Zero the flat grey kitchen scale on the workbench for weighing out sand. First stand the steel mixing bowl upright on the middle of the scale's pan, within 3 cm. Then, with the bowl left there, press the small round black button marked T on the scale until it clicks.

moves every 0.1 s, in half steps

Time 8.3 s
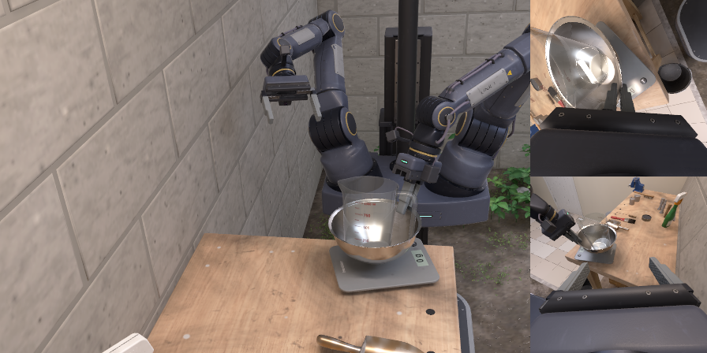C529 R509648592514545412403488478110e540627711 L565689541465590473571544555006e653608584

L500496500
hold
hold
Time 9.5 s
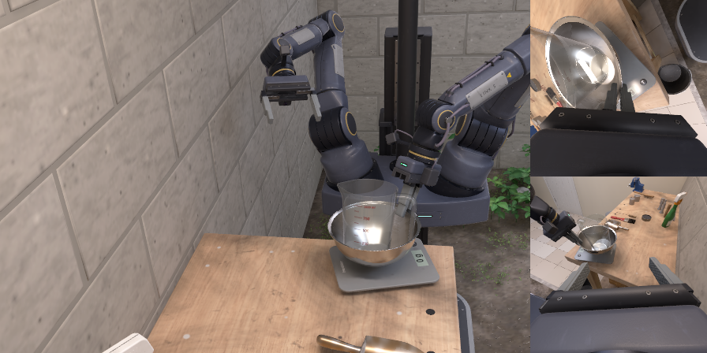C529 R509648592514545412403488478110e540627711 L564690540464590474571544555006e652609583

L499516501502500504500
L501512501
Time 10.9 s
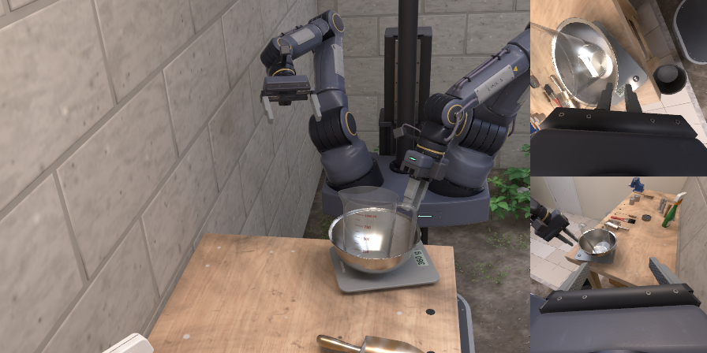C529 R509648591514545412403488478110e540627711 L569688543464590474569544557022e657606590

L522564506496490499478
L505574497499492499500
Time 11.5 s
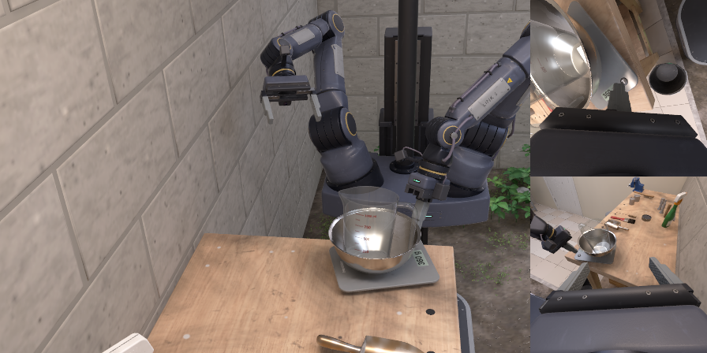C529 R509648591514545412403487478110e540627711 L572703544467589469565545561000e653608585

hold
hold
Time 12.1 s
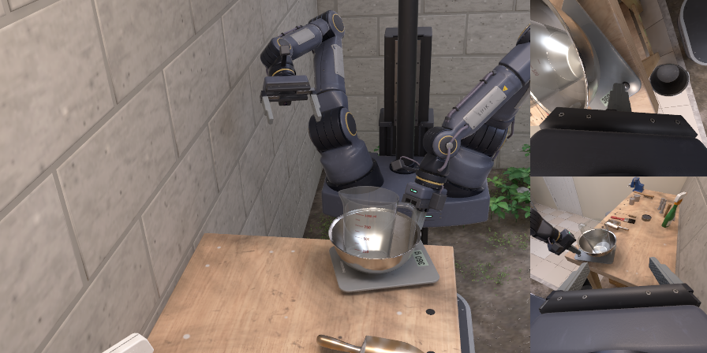C529 R509648591514545412403488478110e540627711 L570708542467589470565545561000e649609580

L497522497
L499516501
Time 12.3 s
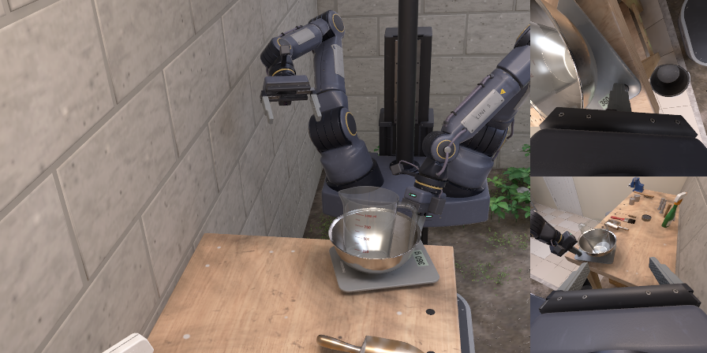C529 R509648591514545412403487478110e540627711 L570711541467589469565545561000e648610579

L501508501
hold
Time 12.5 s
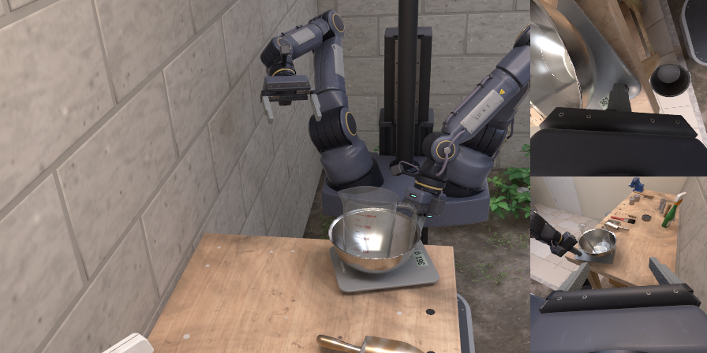C529 R509648592514545412403487478110e540627711 L570711541467589469565546561000e647610579

hold
L504484504
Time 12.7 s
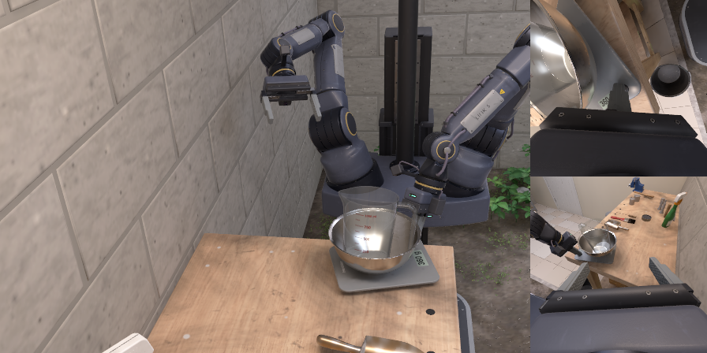C529 R509648592514545412403488478110e540627711 L570711541467589469565546561000e647610579

L510462509500500500512
L527438524
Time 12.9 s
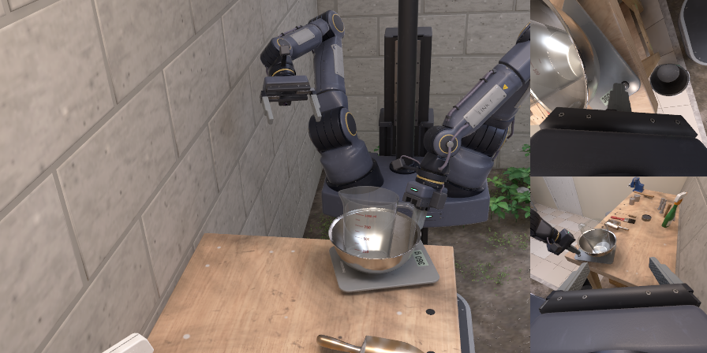C529 R509648591514545412403488478110e540627711 L571706543467589469565546561000e649609581

L542424540500500500540
L548416545500500500540
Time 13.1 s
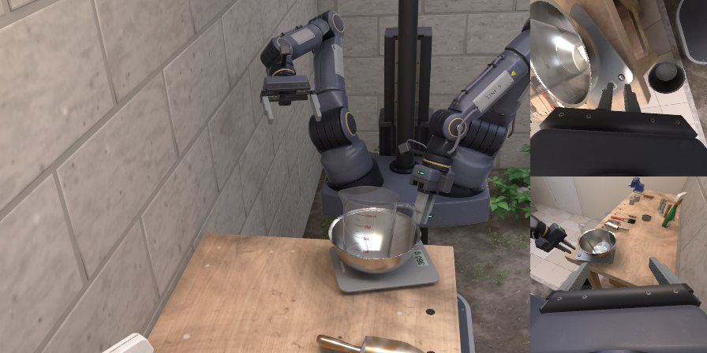C529 R509648591514545412403488478110e540627711 L576698547467589469565546561026e655606591

L547414544500500500540
L539422537501500499540
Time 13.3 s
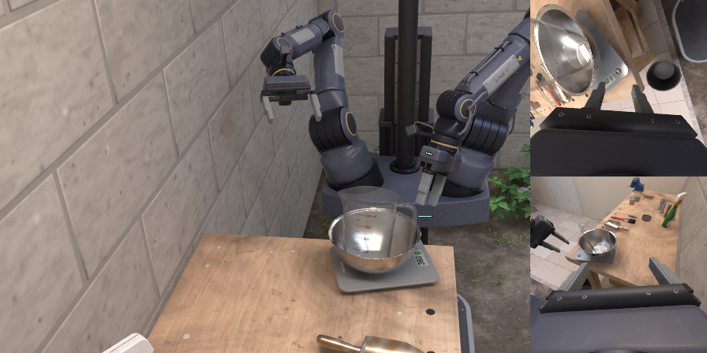C529 R509648592514545412403488478110e540627711 L581689552467589468565546561055e661603603

L527440530501502499532
L515466516
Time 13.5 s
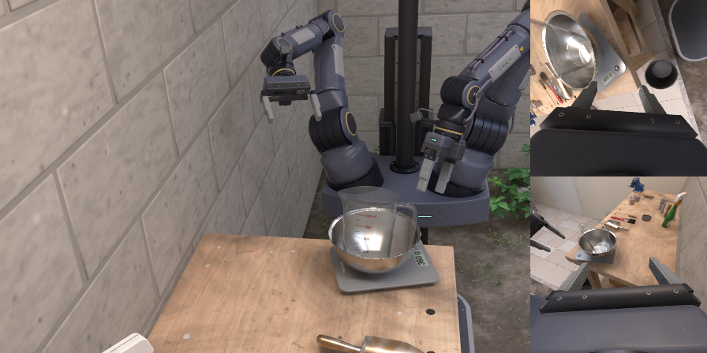C529 R509648592514545412403488478110e540627711 L583683554467589469565546560080e662602613

hold
hold
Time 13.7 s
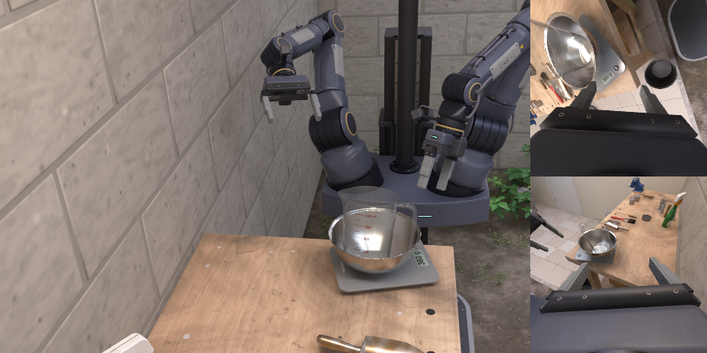C529 R509648592514545412403488478110e540627711 L584683555467589469566545560080e663602615

hold
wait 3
L503500500
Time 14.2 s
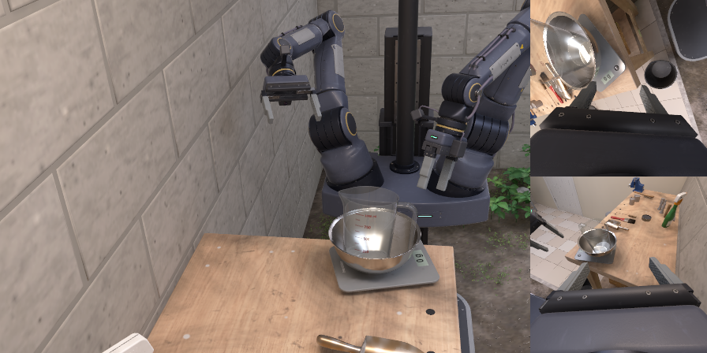C529 R509648592514545412403487478110e540627711 L584683555467589469566545560080e663602615

hold
hold
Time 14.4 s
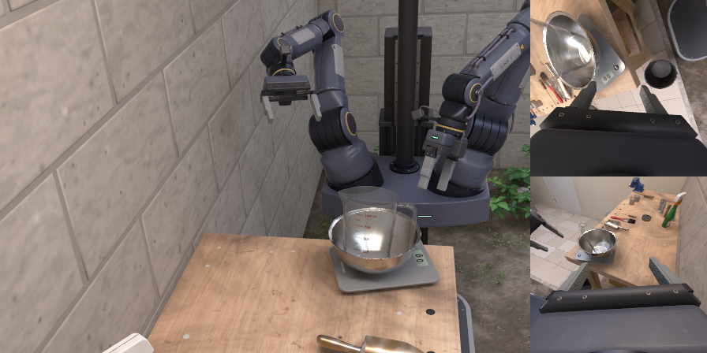C529 R509648592514545412403487478110e540627711 L584683554467589469566545560080e663602615

hold
hold
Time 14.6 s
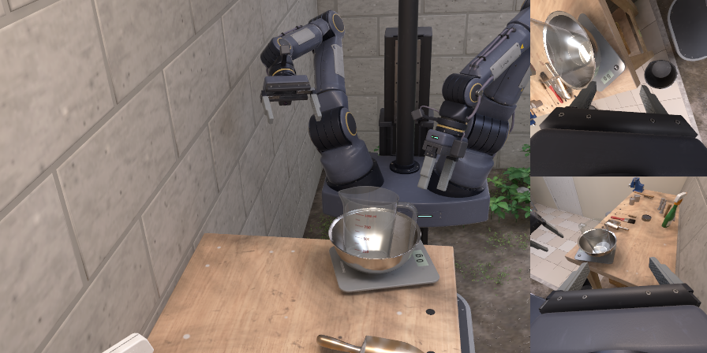C529 R509648592514545412403487478110e540627711 L584683554467589469566545560080e663602615

hold
hold
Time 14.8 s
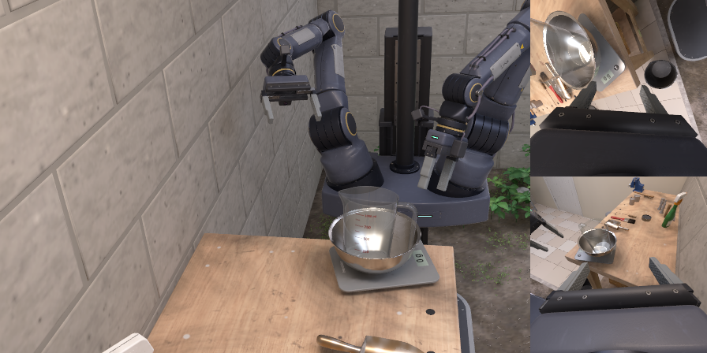C529 R509648592514545412403487478110e540627711 L584683554467589469566545560080e663602615

hold
hold
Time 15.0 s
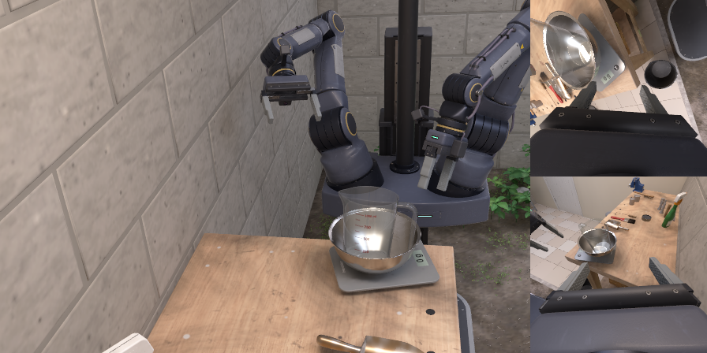C529 R509648592514545412403487478110e540627711 L584683555467589469566545560080e663602615

hold
hold
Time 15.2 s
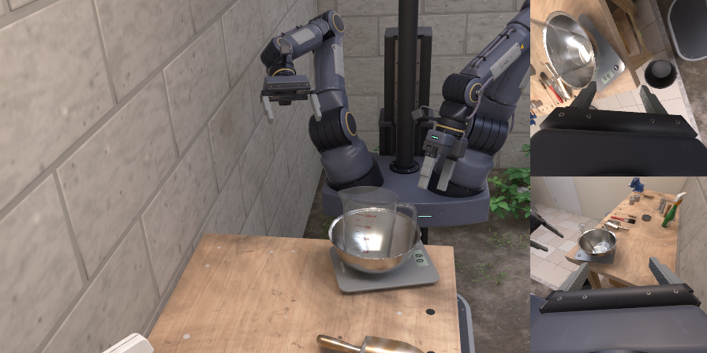C529 R509648592514545412403487478110e540627711 L584683555467589469566545560080e663602615

done
